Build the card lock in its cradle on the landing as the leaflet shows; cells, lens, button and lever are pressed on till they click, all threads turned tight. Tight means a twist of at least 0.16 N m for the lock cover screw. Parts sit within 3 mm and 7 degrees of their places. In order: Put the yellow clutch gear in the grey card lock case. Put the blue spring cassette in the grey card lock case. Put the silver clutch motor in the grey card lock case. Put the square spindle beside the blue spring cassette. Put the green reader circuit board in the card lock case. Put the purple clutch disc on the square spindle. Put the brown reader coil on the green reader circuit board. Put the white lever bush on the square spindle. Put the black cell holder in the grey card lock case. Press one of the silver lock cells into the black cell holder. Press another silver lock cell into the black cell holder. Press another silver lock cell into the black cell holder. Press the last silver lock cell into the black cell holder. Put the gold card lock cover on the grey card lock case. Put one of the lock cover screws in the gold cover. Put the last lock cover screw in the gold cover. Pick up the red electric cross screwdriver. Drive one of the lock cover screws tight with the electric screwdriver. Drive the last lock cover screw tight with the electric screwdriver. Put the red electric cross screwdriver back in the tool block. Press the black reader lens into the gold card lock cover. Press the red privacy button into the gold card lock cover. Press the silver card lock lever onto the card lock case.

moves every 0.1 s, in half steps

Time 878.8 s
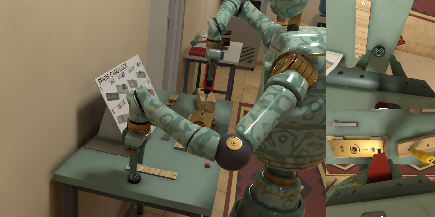C522 R561604598499600500501500600042e593530661 L494643476500600500475500403055e554602437

hold
hold
R501508502
hold
hold
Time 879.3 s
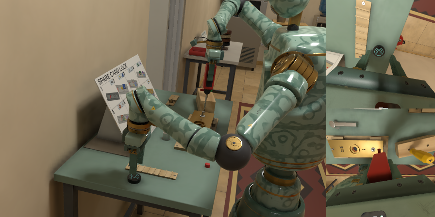C522 R561604598500600500501500600042e593530661 L494643476500600500475500403055e554602437

hold
hold
R503508501
hold
R500508500
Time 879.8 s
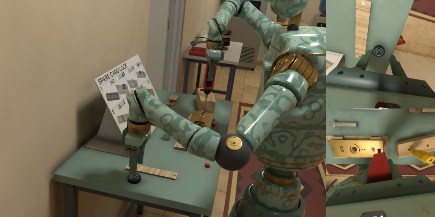C522 R561604598499600500501500600042e593530661 L494643475500600500475500403055e554602437

R500508500
hold
R501508502
hold
hold
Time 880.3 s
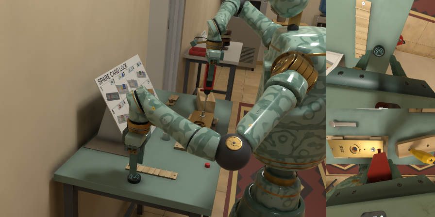C522 R561604598500600500501500600042e593530661 L494643476500600500475500403055e554602437

hold
hold
R503508501
hold
R500508500
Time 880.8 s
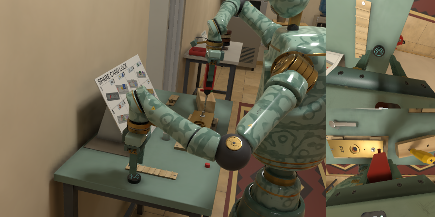C522 R561604598499600500501500600042e593531661 L494643476500600500475500403055e554602437

R500508500
hold
hold
R501508502
hold
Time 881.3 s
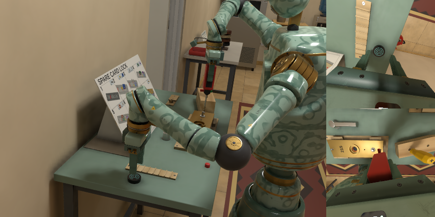C522 R561604598500600500501500600042e592531661 L494643476500600500475500403055e554602437

R501510502
hold
R501508502
hold
hold
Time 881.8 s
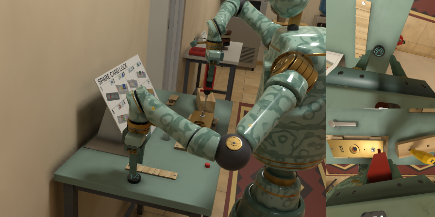C522 R561605598500600500500500600042e592531661 L494643475500600500475500403055e554602437

hold
hold
R501508502
R501510502
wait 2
R501508502
hold
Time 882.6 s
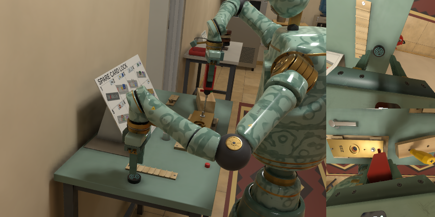C522 R561605598500600500500500600042e592531661 L494643476500600500475500403055e554602437

hold
R500502500500498500500
R502498499500496500500
R502496499500496500500
hold
hold
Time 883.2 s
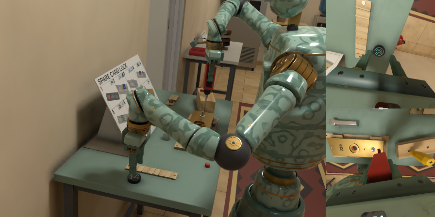C522 R561605598500600500497500600042e593531661 L493643476500600500475500403055e554602437

hold
hold
R500490500
R500484500
R501480497
R500476494
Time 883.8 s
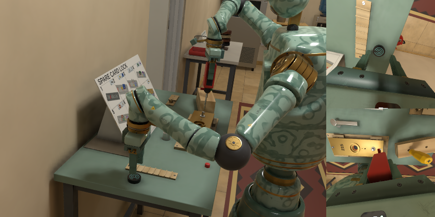C522 R561602598500600500497500600042e593530661 L493643476500600500475500403055e554602437

R496462480
R491448467
R486444446500502500500
R482452428
R480468416
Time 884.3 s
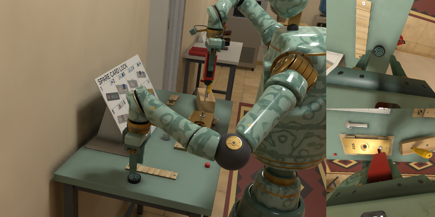C522 R558590587500600500498500600042e589520650 L493643476500600500475500403055e554602437

R476482409
R474492403499502503500
R475498401
R475500401500502500500
R475502401
